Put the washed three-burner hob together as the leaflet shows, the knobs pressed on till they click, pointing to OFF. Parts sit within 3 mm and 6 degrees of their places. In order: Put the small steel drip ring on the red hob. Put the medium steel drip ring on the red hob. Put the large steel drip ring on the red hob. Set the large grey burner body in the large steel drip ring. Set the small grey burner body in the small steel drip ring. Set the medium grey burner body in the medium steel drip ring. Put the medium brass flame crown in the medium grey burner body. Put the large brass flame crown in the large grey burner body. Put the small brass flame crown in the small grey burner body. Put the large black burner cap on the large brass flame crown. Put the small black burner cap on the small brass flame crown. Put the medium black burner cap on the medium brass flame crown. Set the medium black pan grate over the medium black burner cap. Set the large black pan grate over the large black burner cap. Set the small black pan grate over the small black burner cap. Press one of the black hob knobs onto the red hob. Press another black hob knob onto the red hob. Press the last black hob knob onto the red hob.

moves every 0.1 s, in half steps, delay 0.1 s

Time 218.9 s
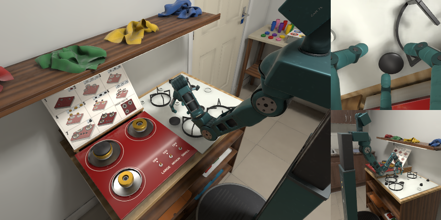C542 R513687457502600504481504402066t500459653i536521653m465520653e544675406

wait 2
R500496500
R500486500e498486501
R500470500e498470501
R500456500e497456503
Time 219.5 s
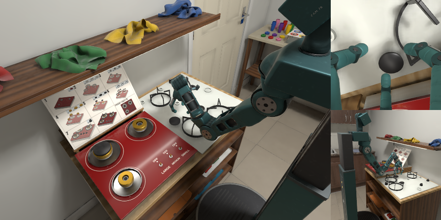C542 R513685457502600504481504402066t500459653i536521653m465520653e544672406

R500446500e494452505
R500450500e495454504
R500456500e498456501
R500460500e502458499
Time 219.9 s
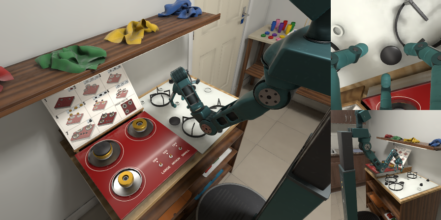C542 R513673457502600504481504402066t500459653i536521653m465520653e543663407

R500458500e500456500
R502458499e500456500
R502458499e500456500
R500458500e500456500
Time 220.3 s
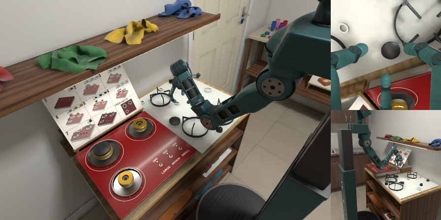C542 R513665457502600504481504402066t500459653i536521653m465520653e543654407

R500458500e500456500
R500464500e502458499
R500476500e505466496
R500490500
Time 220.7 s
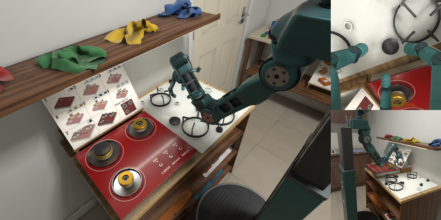C542 R513657457502600504481504402066t500459653i536521653m465520653e544646406

hold
hold
hold
hold
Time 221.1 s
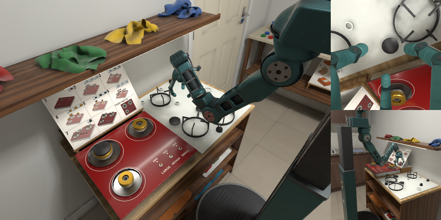C542 R513657457502600504481504402066t500459653i536521653m465520653e544645406

R499484506503502500500
R502474514
R509480526504510502500
R520498533503520503500
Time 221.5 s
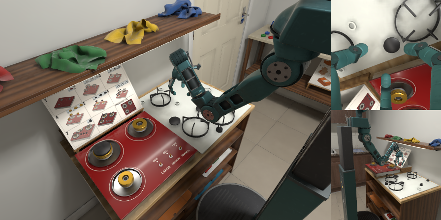C542 R513654460502600506478506403066t500459653i536521653m465520653e543644408

R532522538498528504500
R540544539495534504500
R546558537494536502500
R550560532497536503500
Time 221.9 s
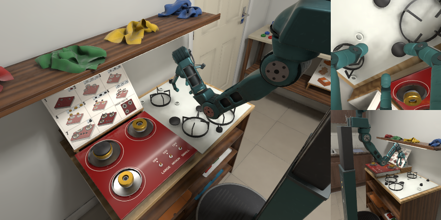C542 R521661468500600503457503410066t500459653i536521653m465520653e548645411

R553562529497536503500
R556562526498538501500
R557564525497538500500
R559568521497536500500
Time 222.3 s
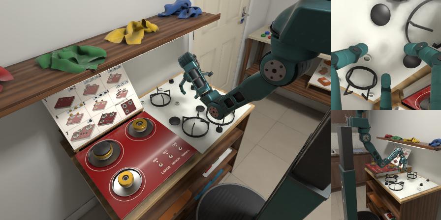C542 R532674473500600501434500424066t500459653i536521653m465520653e554647412

R551570518500530500500
R542568510500524500500
R525558505500514500500
R515544503500506500500
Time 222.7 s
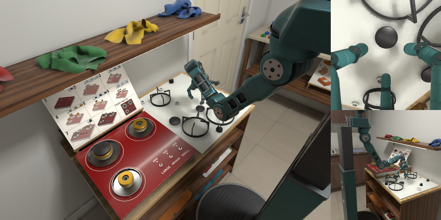C542 R541688476499600500422499437066t500459653i536521653m465520653e559649410

R506524501
hold
R500500500
R500500500
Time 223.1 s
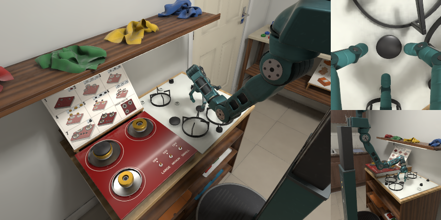C542 R542691476499600500422500437066t500459653i536521653m465520653e560650410

hold
R499502493502502499500
R498508488
R498522488
R499534496
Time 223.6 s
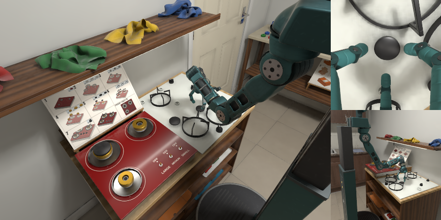C542 R541693474500600501421500438066t500459653i536521653m465520653e561651408

R500540500
R500538500
R500530500
R500520500
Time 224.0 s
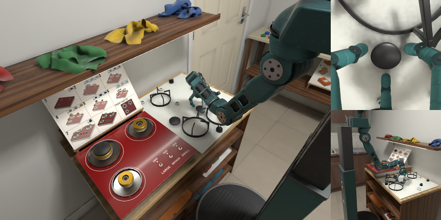C542 R541701474500600500421500438066t500459653i536521653m465520653e561651407

R500510500
R500504500
R500502500
hold
hold
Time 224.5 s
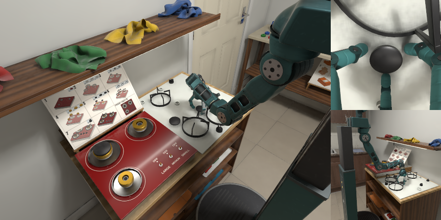C542 R541702474500600501421500438066t500459653i536521653m465520653e561651407

Rt500506500i495497500m505497500
Rt500512500i490494500m510494500
Rt500513500i489494500m511494500
Rt500513500i489494500m511494500
Rt500502499i497498499m503498499
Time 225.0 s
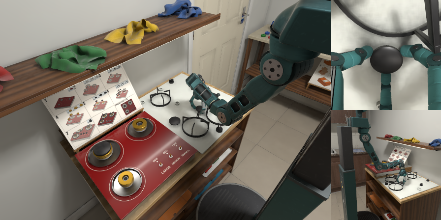C542 R541702474500600501421500438050t500468654i530517654m471517654e561651407

Rt500506497i492495496m508495496
Rt500510495i487493494m513493494
Rt500511496i486492495m514492494
R500492500
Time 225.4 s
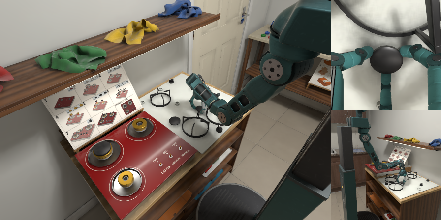C542 R541702474500600501421500438048t500468653i529517652m472516653e561651407

R500478503
R496460501
R485444497502496499500
R465436483502490499500
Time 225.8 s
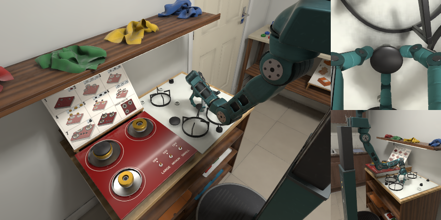C542 R539694474500600501423501437048t500468653i529517652m472516653e560651407

R442436468502482499500
R424446452500476500500
R416458442500472500500
R415470435501472502500
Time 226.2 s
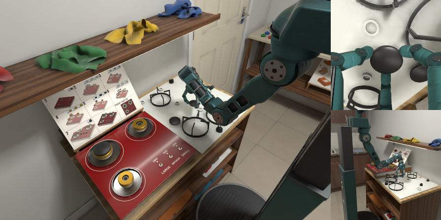C542 R524683464501600502435502424048t500468653i529517652m472516653e554650405

R417476431501470502500
R420482426500470500500
R423484423500470500500
R424486420500470503500
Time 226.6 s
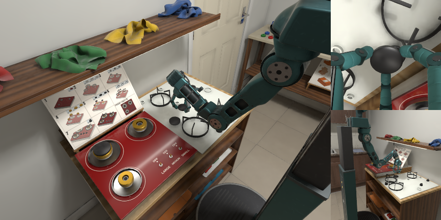C542 R507679449500600503452503412048t500468653i529517652m472516653e549651398

R425486419500470503500
R425488419498470501500
R426486421500472500500
R428488419500472500500
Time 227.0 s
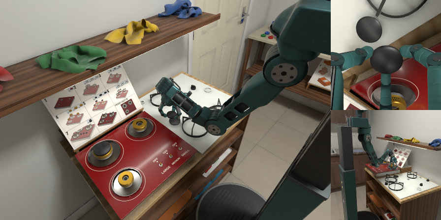C542 R494677434499600503469503405048t500468653i529517652m472516653e543650391

R428488417498472501500
R430488415498472501500
R431488414498474501500
R433488413500474500500
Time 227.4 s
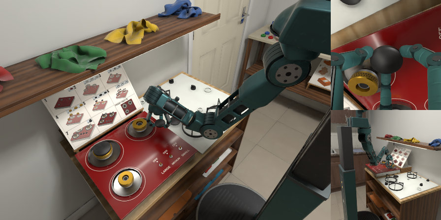C542 R478675414498600503491503400048t500468653i529517652m472516653e536647384

R434488412499476498500
R436486410497476500500
R437484409498476501500
R442484405498476501500
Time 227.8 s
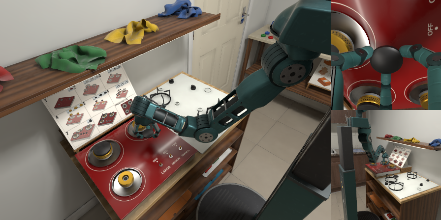C542 R464672395498600502508502400048t500468653i529517652m472516653e528642377

R448486403499478498500
R454486401499478498500
R458488400498478501500
R463490396498478501500
